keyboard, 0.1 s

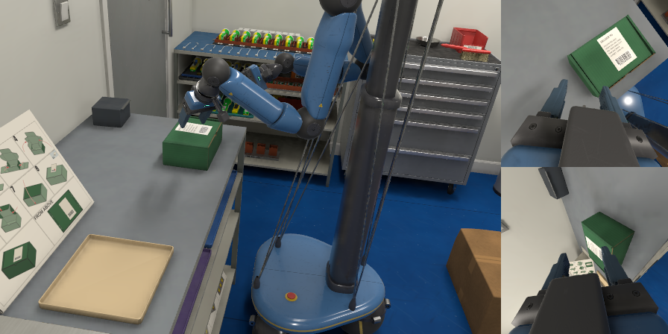R -28 570 1606, -84 45 -30, 49 87 -8, 60. L -137 557 1293, -32 83 45, 81 0 58, 60. Base. Camera 744, 3 48 88, 100 -7 0

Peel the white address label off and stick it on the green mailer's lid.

esc
